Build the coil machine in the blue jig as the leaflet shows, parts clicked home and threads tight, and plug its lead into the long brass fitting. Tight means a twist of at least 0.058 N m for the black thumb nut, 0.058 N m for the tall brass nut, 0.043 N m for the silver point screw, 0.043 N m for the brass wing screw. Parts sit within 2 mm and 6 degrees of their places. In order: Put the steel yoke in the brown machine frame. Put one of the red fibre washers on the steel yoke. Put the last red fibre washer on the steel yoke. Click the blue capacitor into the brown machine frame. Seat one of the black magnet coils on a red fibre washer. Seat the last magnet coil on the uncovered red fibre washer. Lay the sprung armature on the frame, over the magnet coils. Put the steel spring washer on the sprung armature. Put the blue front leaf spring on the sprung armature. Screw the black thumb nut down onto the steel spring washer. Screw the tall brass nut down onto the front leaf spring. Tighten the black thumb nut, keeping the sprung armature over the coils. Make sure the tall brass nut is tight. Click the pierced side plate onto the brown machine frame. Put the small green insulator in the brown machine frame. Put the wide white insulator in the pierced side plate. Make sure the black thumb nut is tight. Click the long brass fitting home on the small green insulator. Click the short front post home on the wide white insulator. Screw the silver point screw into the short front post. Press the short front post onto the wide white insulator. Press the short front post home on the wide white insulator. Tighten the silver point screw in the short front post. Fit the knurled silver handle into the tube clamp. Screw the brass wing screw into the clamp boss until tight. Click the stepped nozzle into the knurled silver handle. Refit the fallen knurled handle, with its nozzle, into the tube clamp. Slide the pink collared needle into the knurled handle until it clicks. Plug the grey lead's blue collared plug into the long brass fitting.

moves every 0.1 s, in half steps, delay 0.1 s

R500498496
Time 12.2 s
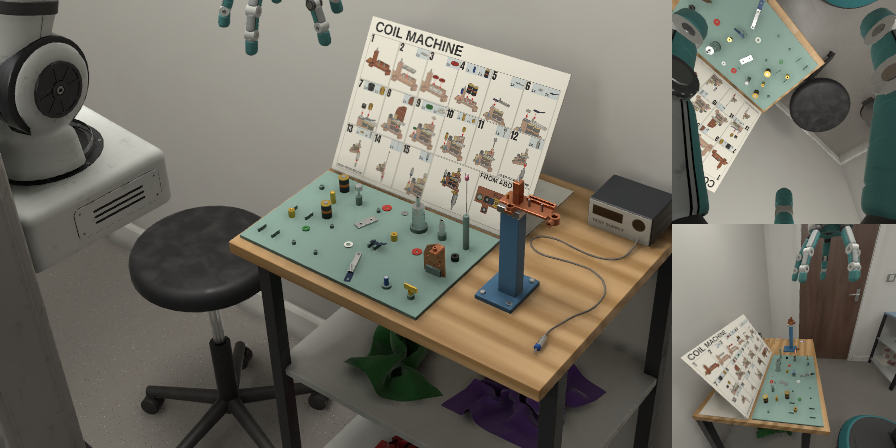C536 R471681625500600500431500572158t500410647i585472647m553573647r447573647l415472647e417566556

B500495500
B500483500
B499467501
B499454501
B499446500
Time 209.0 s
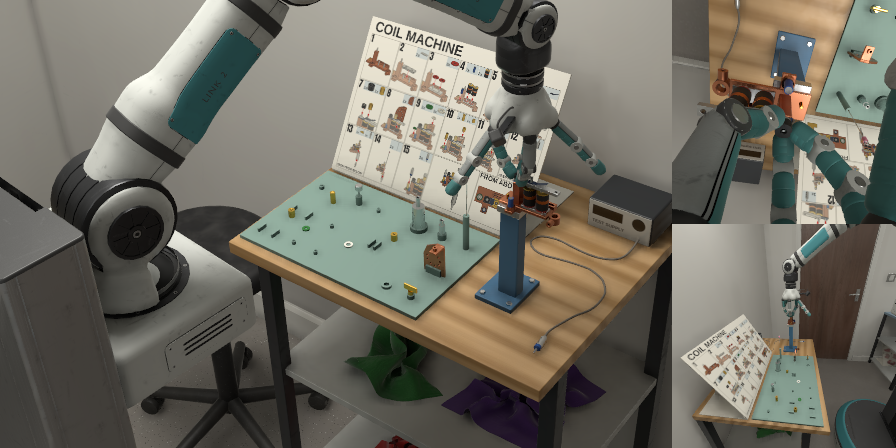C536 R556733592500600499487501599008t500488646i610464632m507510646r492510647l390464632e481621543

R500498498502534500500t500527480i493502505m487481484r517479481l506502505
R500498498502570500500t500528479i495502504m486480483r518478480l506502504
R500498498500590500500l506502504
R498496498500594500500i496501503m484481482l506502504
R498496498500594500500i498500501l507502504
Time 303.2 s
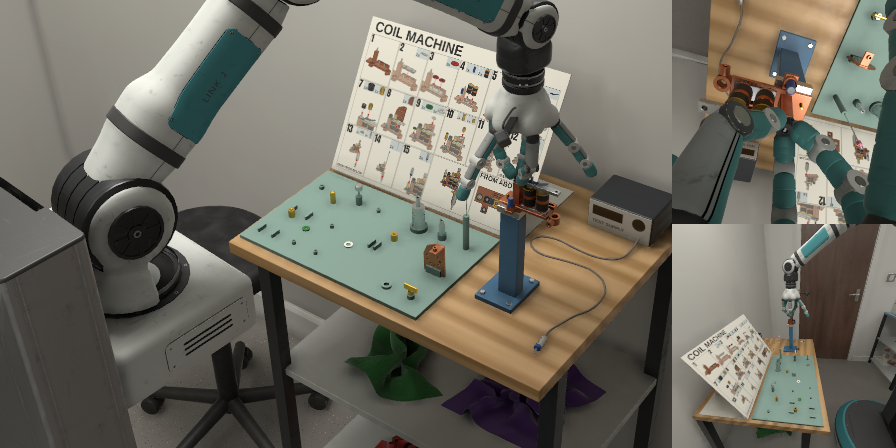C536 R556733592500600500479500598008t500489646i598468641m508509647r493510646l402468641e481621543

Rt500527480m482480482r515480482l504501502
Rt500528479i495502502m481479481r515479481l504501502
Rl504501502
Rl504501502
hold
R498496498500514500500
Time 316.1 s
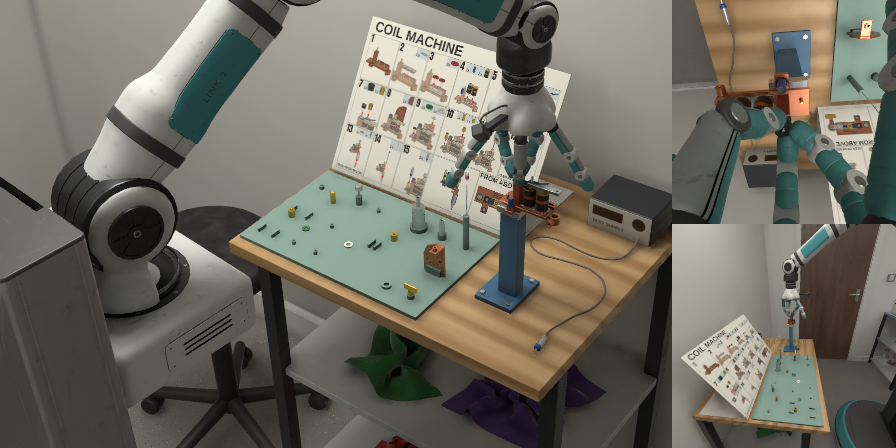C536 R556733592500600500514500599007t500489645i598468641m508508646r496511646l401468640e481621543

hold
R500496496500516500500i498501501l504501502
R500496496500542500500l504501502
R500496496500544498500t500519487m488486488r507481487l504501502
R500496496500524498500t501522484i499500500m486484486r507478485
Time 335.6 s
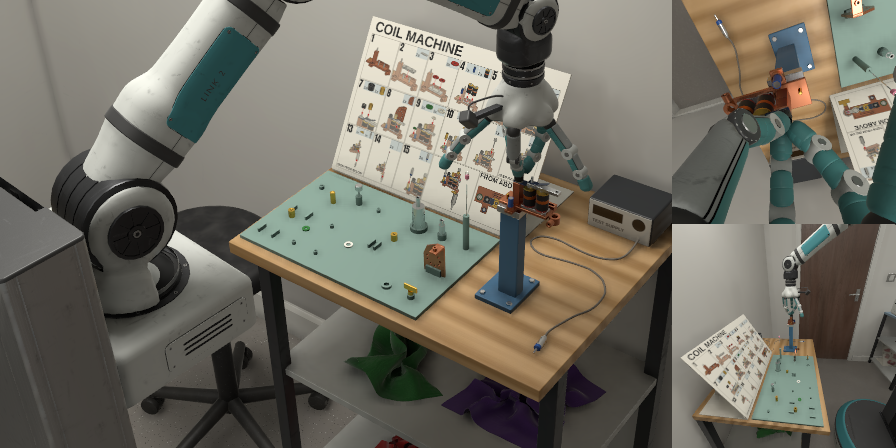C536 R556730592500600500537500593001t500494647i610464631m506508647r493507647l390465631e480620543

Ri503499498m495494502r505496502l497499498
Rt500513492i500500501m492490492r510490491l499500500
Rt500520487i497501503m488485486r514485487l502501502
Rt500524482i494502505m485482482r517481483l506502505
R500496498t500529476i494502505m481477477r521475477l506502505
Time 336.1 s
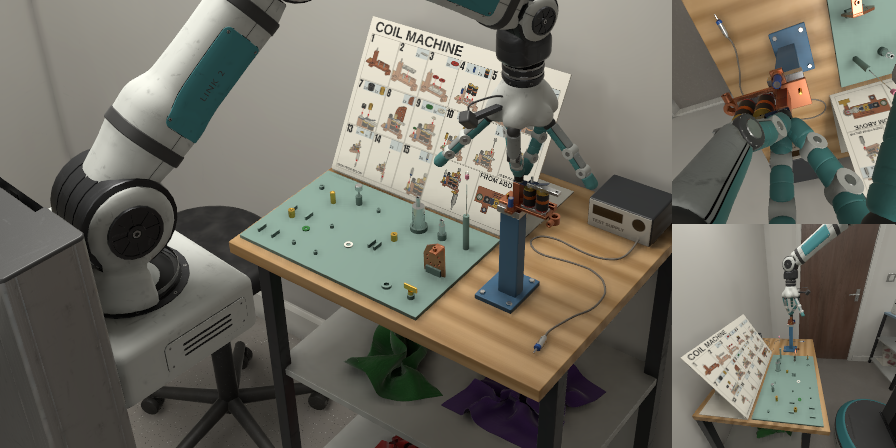C536 R556730592500600500537500593000t500497646i610465632m506506648r494505649l390465631e480620543

Ri494502505l506502505
Ri494502505m482477477l506502505
Ri494502505l506502504
Rt500527477i494502504r521476477l506502504
R498498498t500522482i494502504m485482482r518480482l507502504
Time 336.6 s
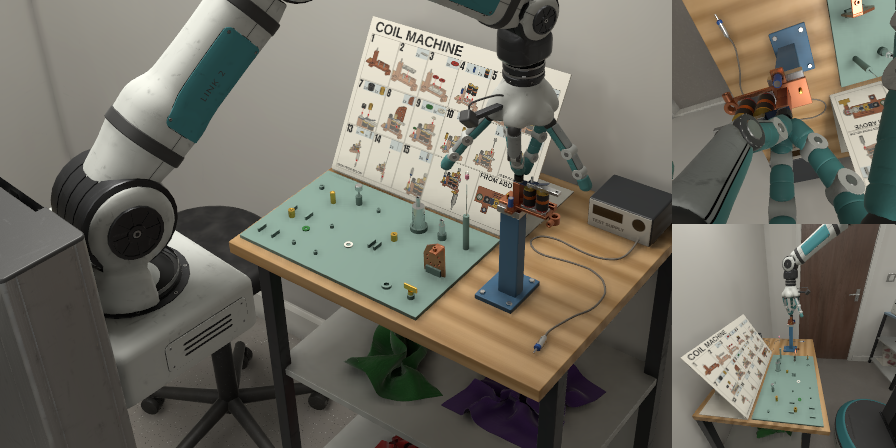C536 R556730592500600500537500593000t500498645i601467639m506506648r494505649l399467638e480620543

Rt500516487i493502504m488487487r514485487l507502504
R496498500500480500500t500509493i493502504m492492492r510491492l507502504
R496498500500442500500t500502497i493502504m496497496r506496496l507502504
R498498498500410500500t500500499i493502504m497499498r504499498l506502503
R500498498502398500500t500500499i498500500l502500501
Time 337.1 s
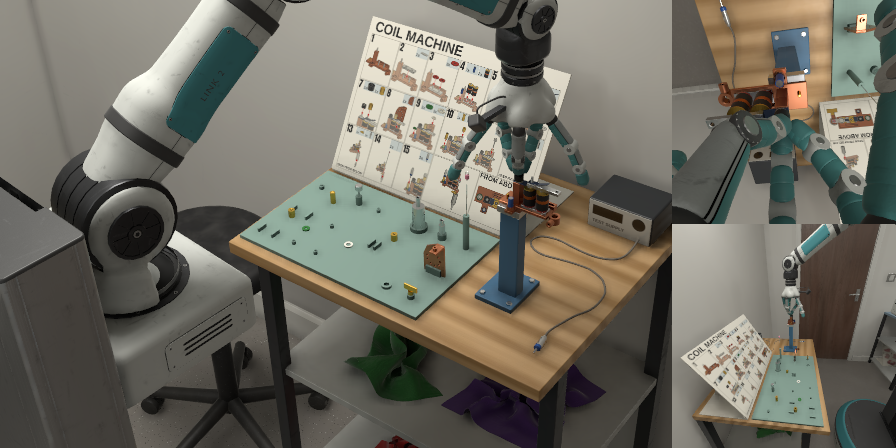C536 R556730592500600500510500599000t500496645i592470644m506507647r494505649l407470643e480620543

R500498498502416500500i504499497l496499498
R500498498500456500500i508498495l493498496
Ri509497495l492498496
Rl494498497
Ri504499498l496498498
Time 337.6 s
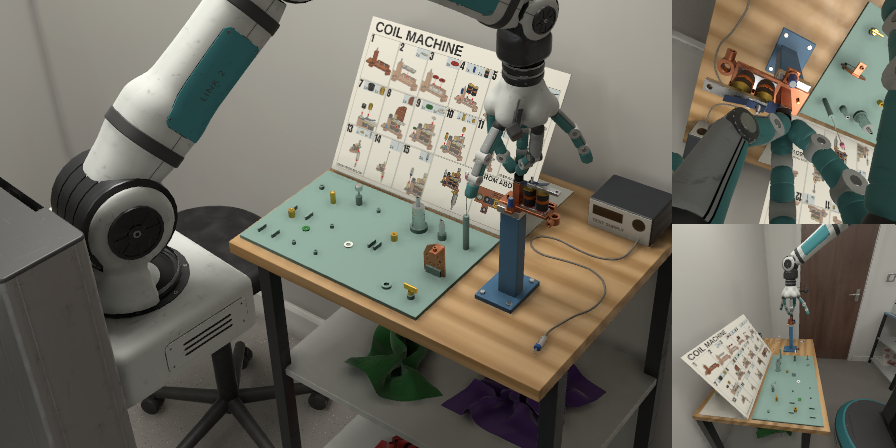C536 R556730592500600500463500593000t500495645i598468640m506507647r493506649l402468640e480620543

Ri502499499l498499499
Rt500502499
Ri501500499
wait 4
Rr505498498
hold
hold
R500500498
R500504498
R498506496
R498504496t500504499m496498498
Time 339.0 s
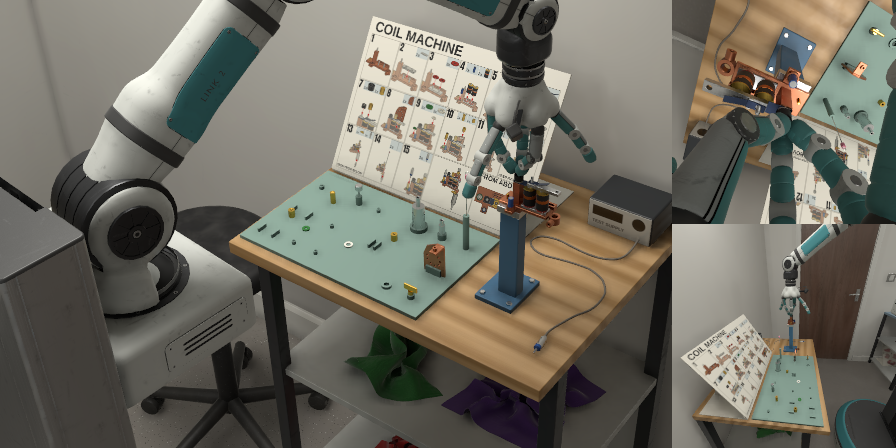C536 R556731592500600500463500593000t500495645i601467638m507507647r494506649l399467639e480620543

R498504496t500506498i501499499m494496497r507496497l499500499
Rt500506498i503499498r507495497l497499498
Rt500506498i504499498m494495497l496499497
Ri503499498r507494496l496499497
Ri502499499m494494496
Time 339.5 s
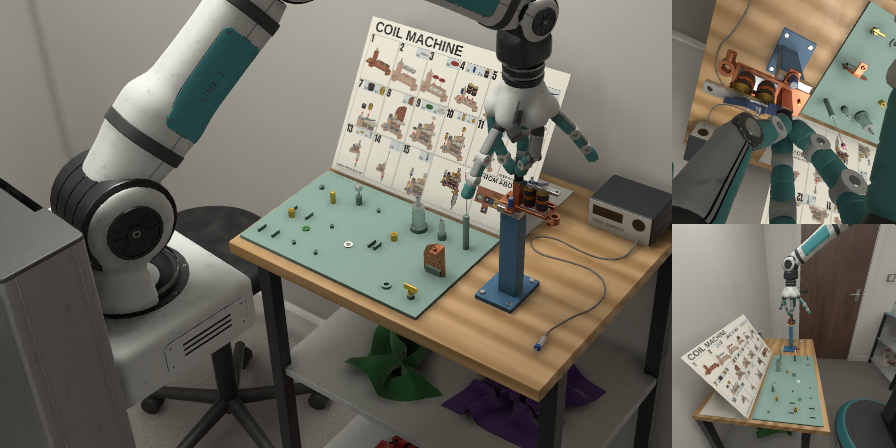C536 R556730592500600500463500593000t500496646i605466636m506507648r494506650l396466637e480620543

R498508498t500506497
R498512498
R498514498i503499498r507493495
R498516498m494493496
Rl499500499
hold
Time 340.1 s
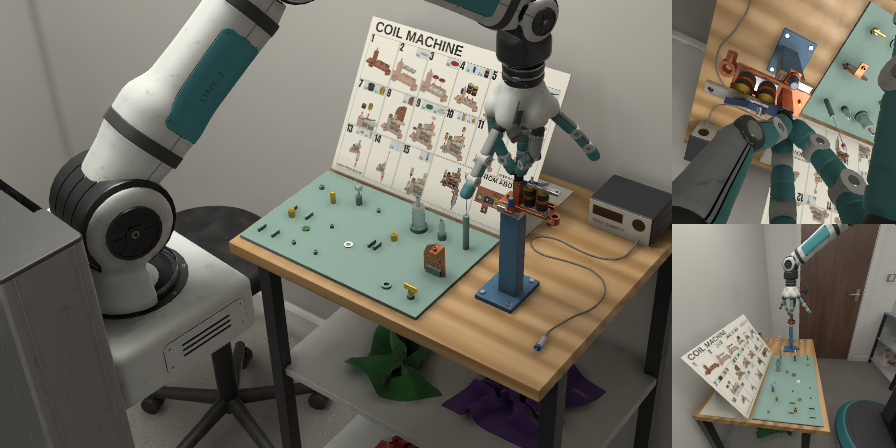C536 R556730592501600500463500593000t500497646i608465634m506507648r494506650l394466635e480620543

hold
R498516498500522502500
R498516498500542502500
R496516498500534500500
hold
hold
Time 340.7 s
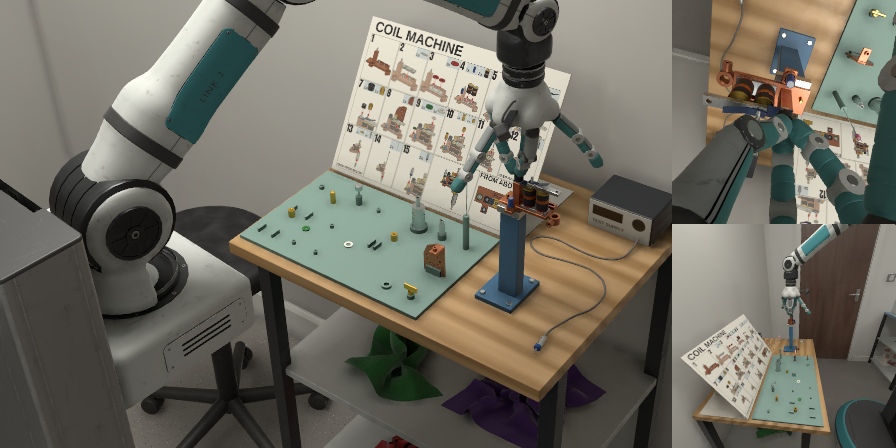C536 R556730592501600500482500598000t500497646i608465634m506507648r494506650l393466634e480620543

R498516498500500502500
hold
R498516498500504502500
R498516498500524502500
R496516498500540500500
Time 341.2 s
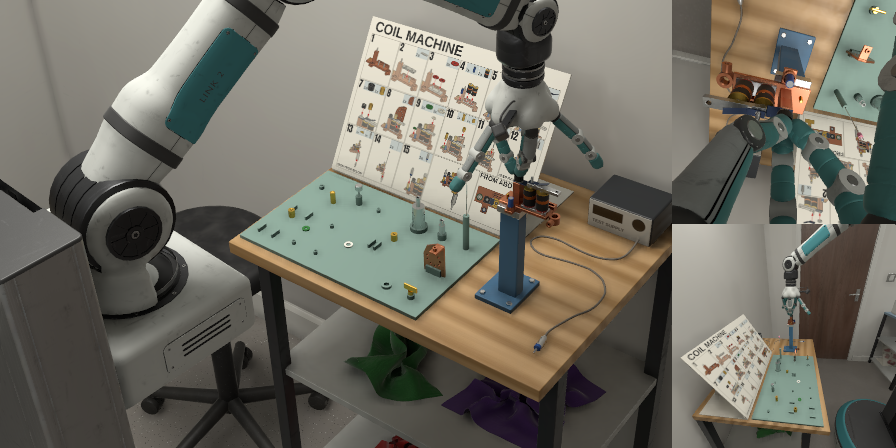C536 R556730592500600500486500599000t500497646i608465634m506507648r494506650l393466634e480621543

R496516498500532500500
hold
hold
hold
R498516498500520502500
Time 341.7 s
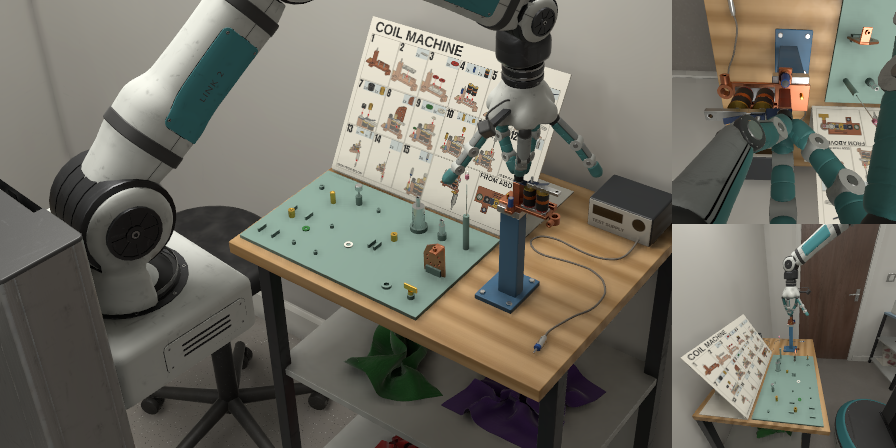C536 R556730592501600500504500600000t500497646i608465634m506507648r494506650l393466634e480620543

R498516498500536502500
R496516498500528502500
hold
hold
R496516498500520500500
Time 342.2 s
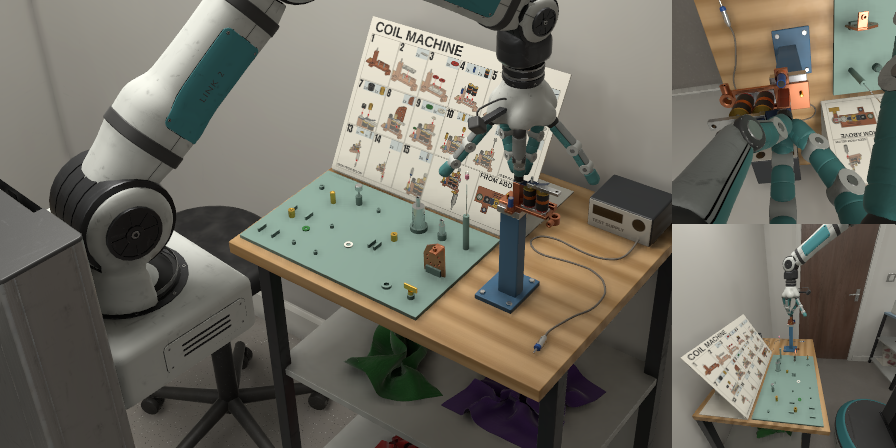C536 R556730592500600500521499598000t500497646i608465634m506507648r494506650l393466634e480620543

R496516498500536500500
R496516498500528502500
hold
hold
R496516500500520500500
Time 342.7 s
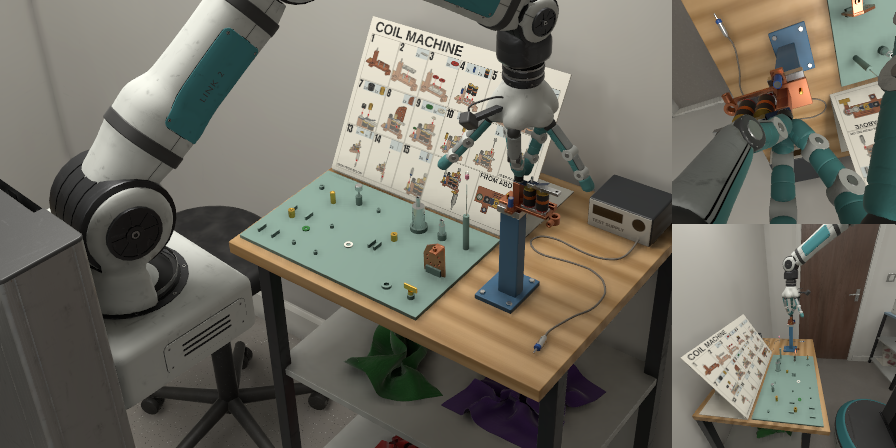C536 R556730592501600500538499593000t500497646i608465634m506507648r494507650l393466634e480620543

R496516500500536500500
R496516498500528502500
hold
hold
R496518498
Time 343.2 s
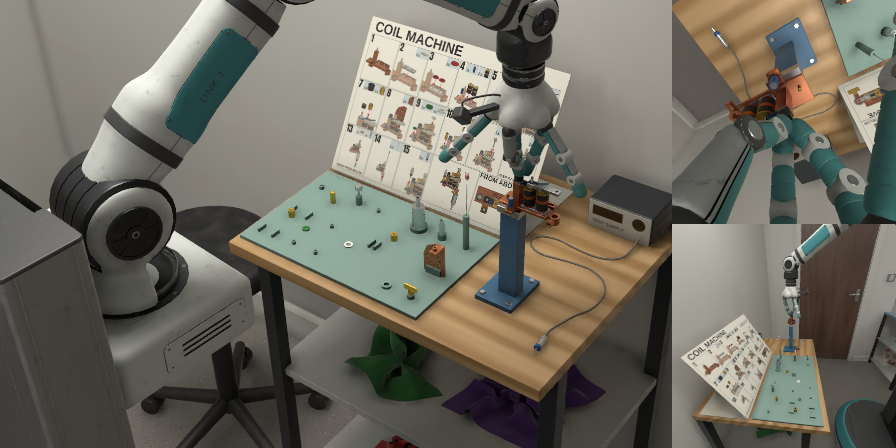C536 R556730592501600500553499585000t500497646i608465634m507507648r494507650l393466634e480620543

R496522498
R496526498
R496528500
hold
R496530500
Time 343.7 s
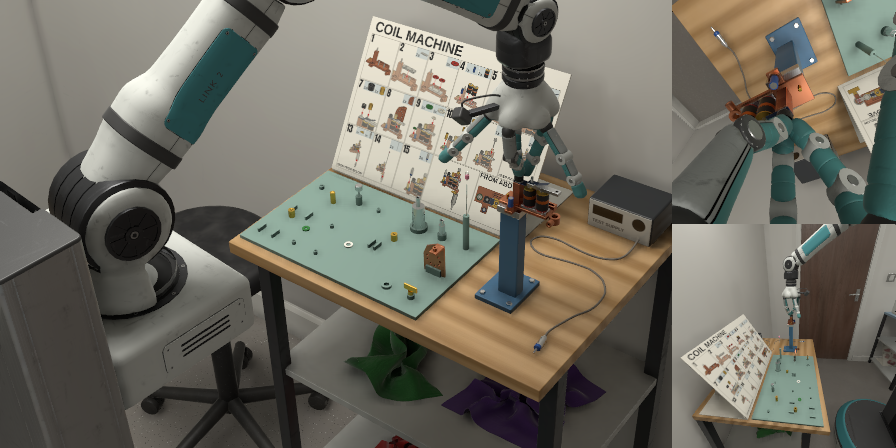C536 R556730592501600501553499585000t500498646i608465634m507507648r494507650l393466634e480621543

hold
hold
R496530500500524502500
R496530500500544502500
R496530500498534502500
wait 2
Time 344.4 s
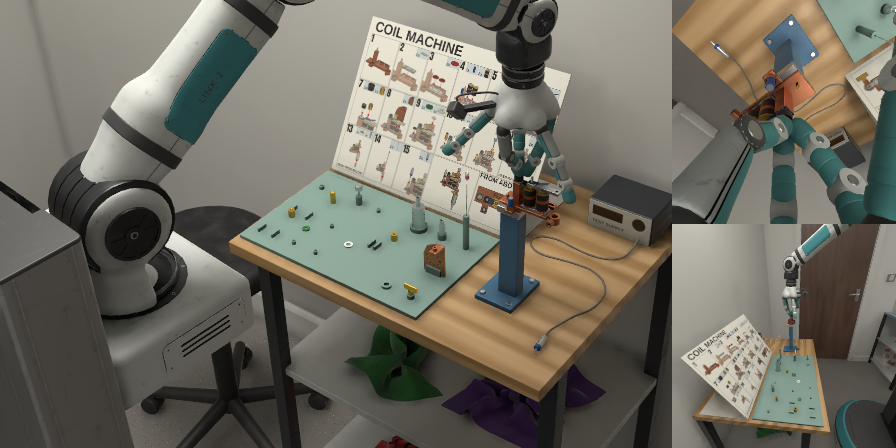C536 R556731592501600500569499572000t500498645i608465634m507507648r494507650l393466634e480621543

hold
R496528498500524502500
R496528498500544502500
R496528500500534502500
hold
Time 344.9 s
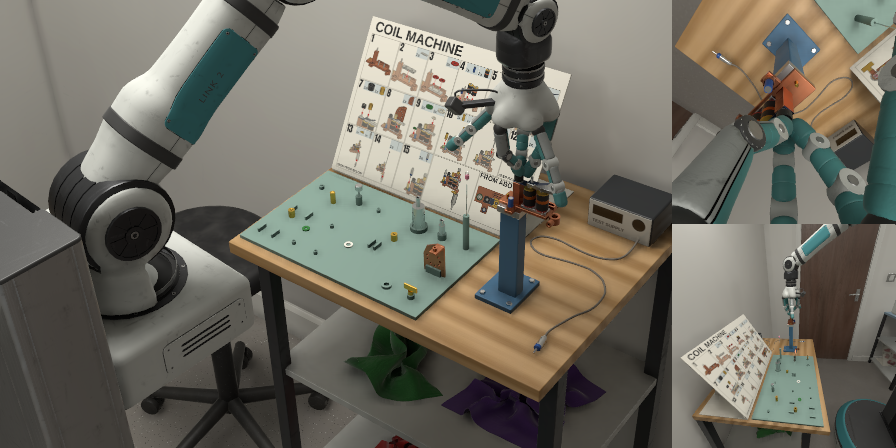C536 R556731592501600500582499558000t500498645i608465634m507507649r494508650l393466634e480621543

hold
R496528500500524502500
R496528500500544502500
R494528500500534502500
hold
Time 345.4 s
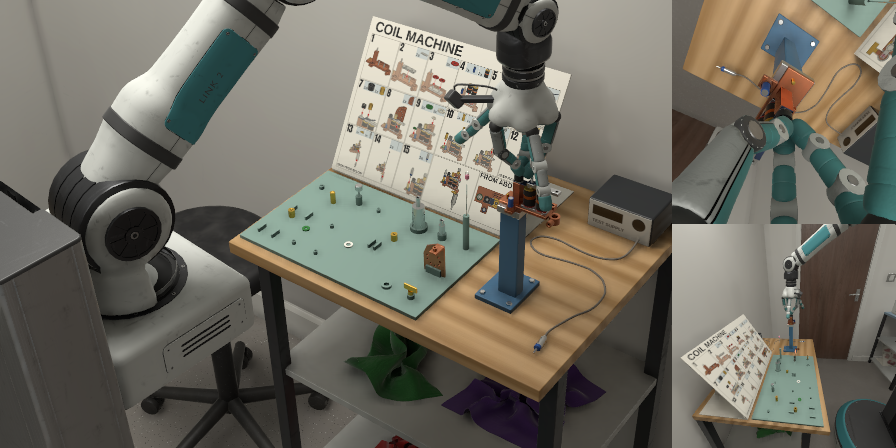C536 R556731592501600501592499540000t500499645i608465634m506508649r495508650l393466634e480621543

hold
R496520500
R496514500
R494508500
R494502500
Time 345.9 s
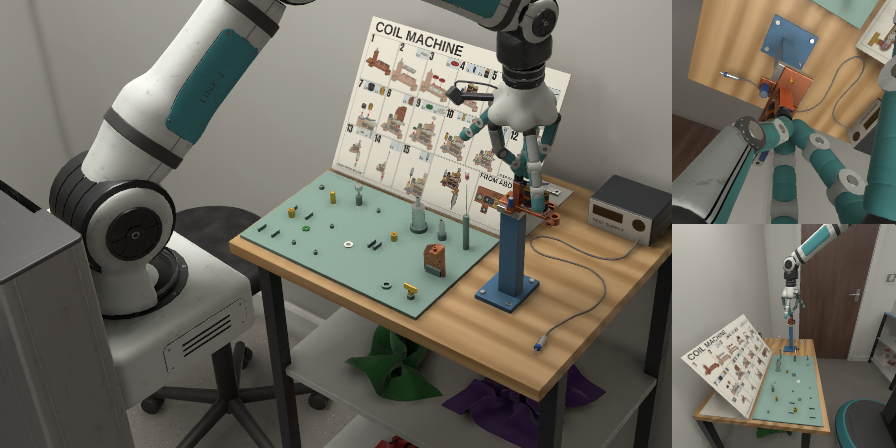C536 R556731592501600500593499538000t500499645i608465634m506508649r494508650l393466634e480620543

R494496498
R494490498
hold
Rt500504497
Rt500505497r508491495
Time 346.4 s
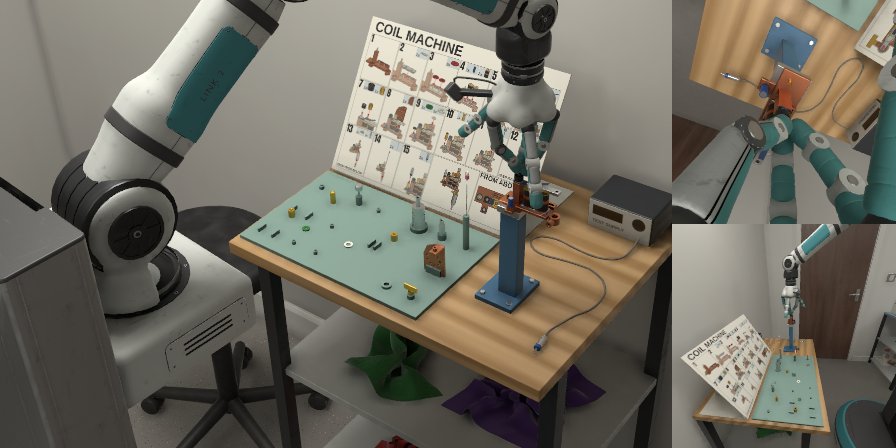C536 R556729592500600500593500538000t500497646i608465634m507507648r494507650l393466634e479620543

Rt500506496i501500499m493492494r508491494l501500501
Rt500508495m492491493r509490493
Rt500509495r509489493l502500502
R500498498500496500500t500508495r509490493
R500498500500484500500t500500498i504499497m496498496r504497495l499499499
R500498500500478500500t500485502m504508499r496509499l495498495
